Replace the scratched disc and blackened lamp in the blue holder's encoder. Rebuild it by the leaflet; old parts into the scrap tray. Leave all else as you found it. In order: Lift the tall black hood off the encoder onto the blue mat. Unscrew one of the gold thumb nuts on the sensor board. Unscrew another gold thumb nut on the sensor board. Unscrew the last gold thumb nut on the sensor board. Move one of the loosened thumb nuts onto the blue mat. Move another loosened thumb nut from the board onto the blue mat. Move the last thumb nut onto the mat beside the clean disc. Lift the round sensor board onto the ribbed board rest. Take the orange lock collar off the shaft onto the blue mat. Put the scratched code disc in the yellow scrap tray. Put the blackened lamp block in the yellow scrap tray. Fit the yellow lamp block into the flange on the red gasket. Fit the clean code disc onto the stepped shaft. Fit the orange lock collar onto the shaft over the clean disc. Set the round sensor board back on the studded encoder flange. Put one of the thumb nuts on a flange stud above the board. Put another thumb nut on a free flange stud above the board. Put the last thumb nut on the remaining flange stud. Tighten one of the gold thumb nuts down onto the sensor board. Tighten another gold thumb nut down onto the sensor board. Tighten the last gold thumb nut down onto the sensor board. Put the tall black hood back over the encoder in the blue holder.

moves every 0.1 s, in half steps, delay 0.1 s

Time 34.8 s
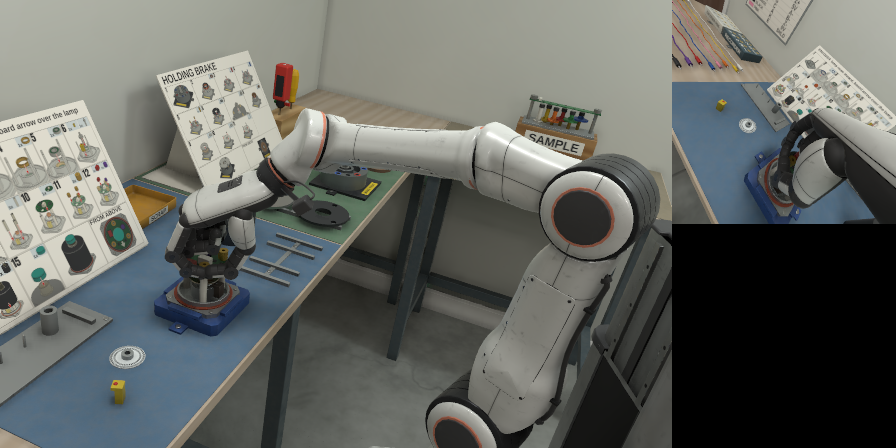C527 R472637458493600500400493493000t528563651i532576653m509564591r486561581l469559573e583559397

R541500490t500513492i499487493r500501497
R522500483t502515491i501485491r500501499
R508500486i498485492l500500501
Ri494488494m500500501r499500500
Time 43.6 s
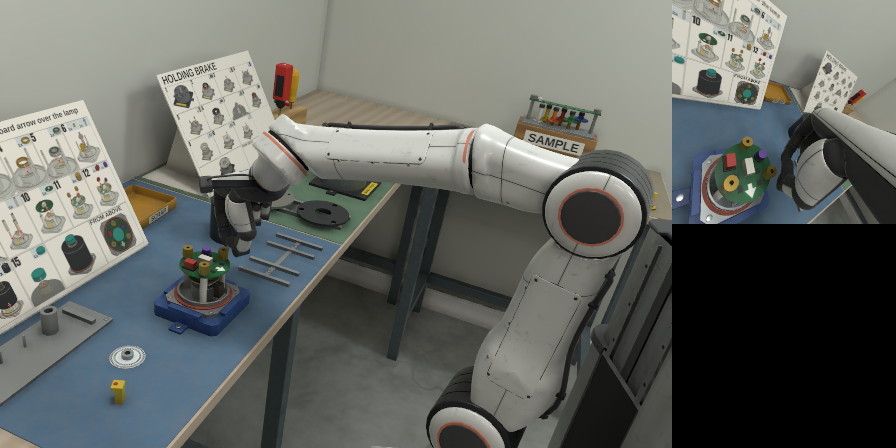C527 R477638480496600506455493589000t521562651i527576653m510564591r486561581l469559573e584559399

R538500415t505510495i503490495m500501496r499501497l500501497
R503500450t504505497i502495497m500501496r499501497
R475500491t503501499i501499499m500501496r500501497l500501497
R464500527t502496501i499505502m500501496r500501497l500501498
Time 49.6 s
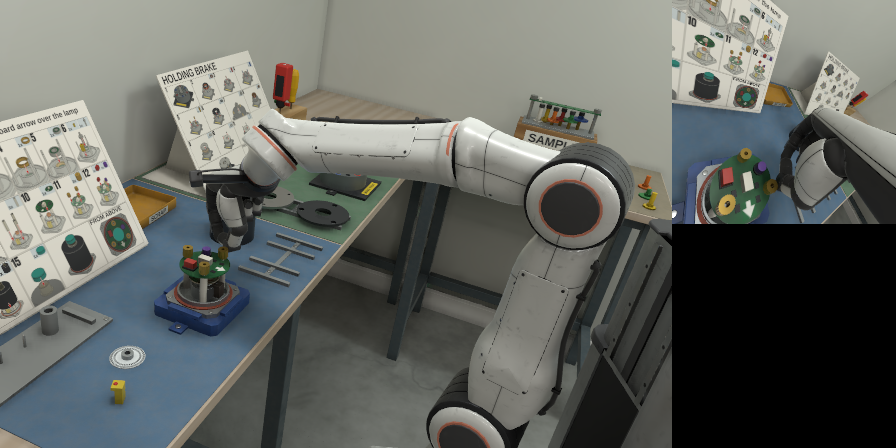C527 R472638487497600505455494589000t523561650i527576653m509563594r486559584l469558576e580558402

R511498509t503509496i503492496m500501496l500501497
Rt501504498i499497498m500501496r499501496l500501497
Rt499499500i494503501m500501496l500501497
Rt499494502i496506502m500501496r500501497l500501497
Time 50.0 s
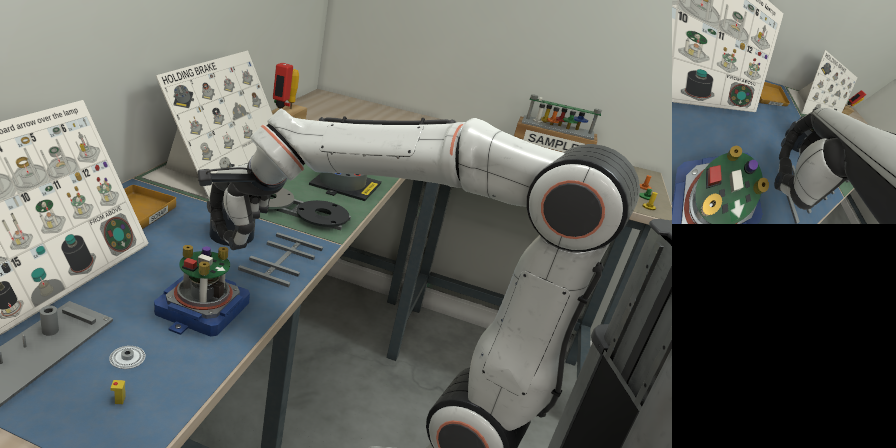C527 R474638488497600506456493589000t524561651i529577654m509564589r486561579l469560572e580558401

Rt500494502i499505502m500501500r500501500l500500501
R501490498500498500500t500495502i500504502m500500503r500500502l500499502
R500466496500496500500t500493501i499505501m500499508r500497503
R500450486500486500500t500488501i498508501m500498509r500498506l501497509
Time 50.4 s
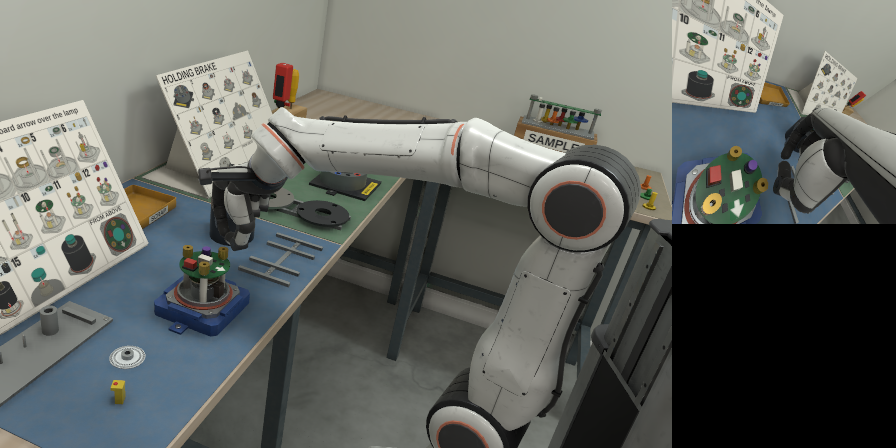C527 R474636488497600506455493589000t524555653i527583656m509564589r486561579l468559572e581558401

R499460471500468500500t500487501i498509500m499497512r500497512l501497508
R501478461500454500500t500492501i499505500m499498511
R501486456500448500500m500500508l501500502
R499488457499450502500m500501504r500500503l501500502
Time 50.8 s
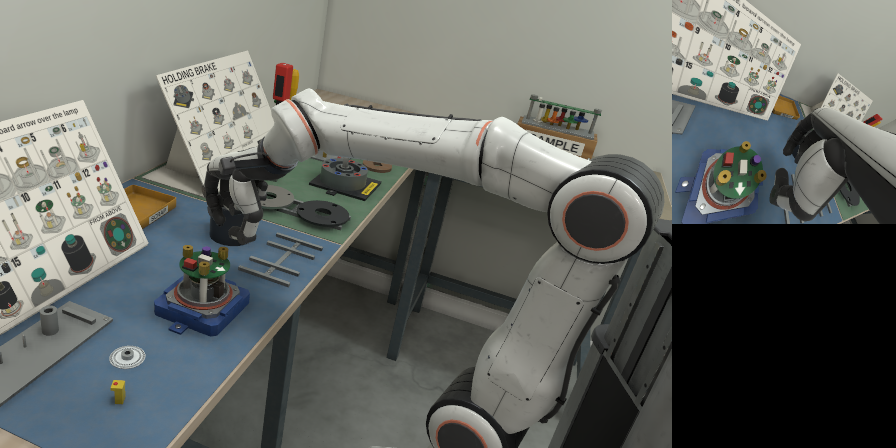C527 R474629481496600506433493574013t524542654i525592656m509561603r486557591l469556580e585559397

R500498462499458502500t501501500i500499500r500500503l501500502
R500504474497470501500l501500502
R498502487497484501500i499499500l501500502
hold
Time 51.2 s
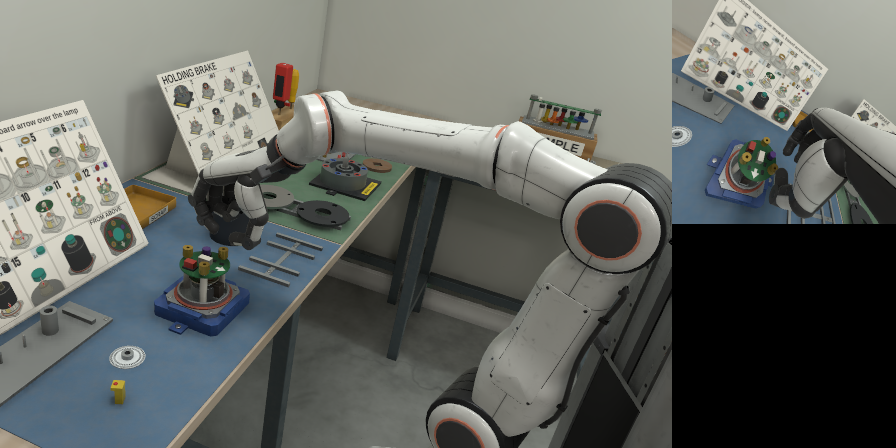C527 R474628474494600504415493553013t524543654i525591656m509562606r486557594l470556583e588560394

Rl500499502
hold
hold
R503520499
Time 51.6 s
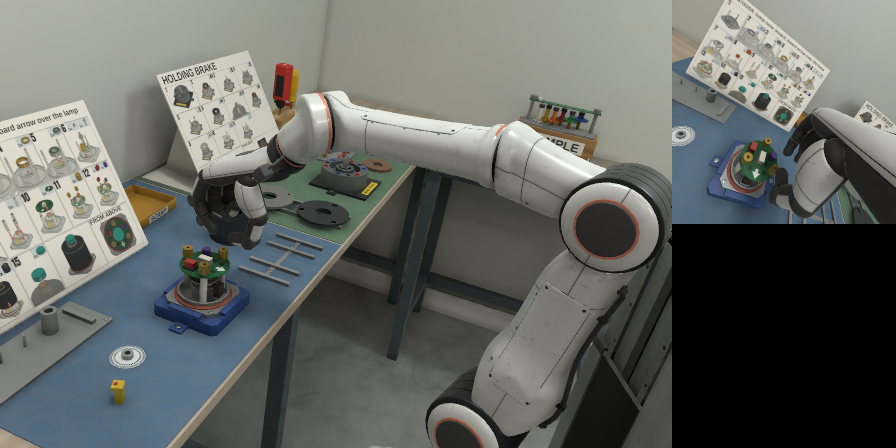C527 R474628474494600504415493552012t524543654i524591656m509562605r486557594l470555585e588560394

R506536499
R504530498
R501514498
hold
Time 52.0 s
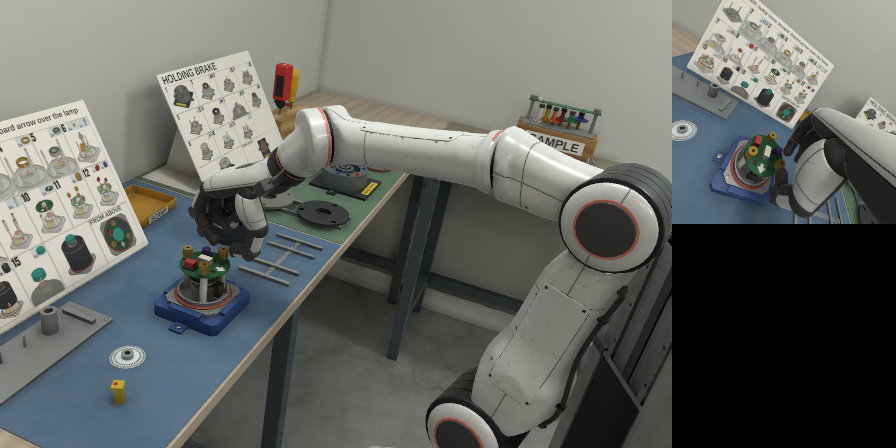C527 R474634474494600504415493552012t524543654i524591656m509562606r486557594l470555585e588560394

Rt500501500
hold
Rt500504500i501496500
Rt500504500
Ri501496500
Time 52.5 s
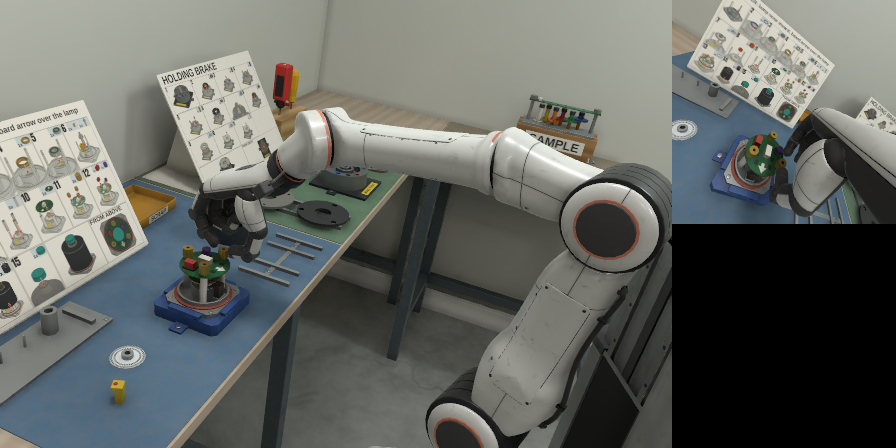C527 R474634474494600504415493552009t525545654i525589657m509562605r486557594l470555585e588560394

Rt500502500i500496500
Rt500502500i500496500
Rt500503500i500496500
Rt500503500i500496500
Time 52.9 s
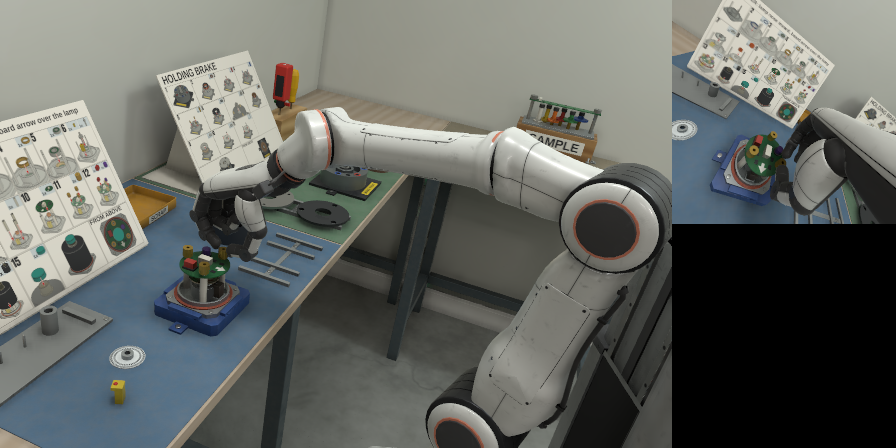C527 R474634474494600504415493552004t525548655i526584657m509562605r486557594l470555585e588560394

Rt500503500i501496500
Rt500499500i500500499
Rt500502498i500497498m500500498r500500498l501500499
Ri500496498m500500497r500501497l501501497
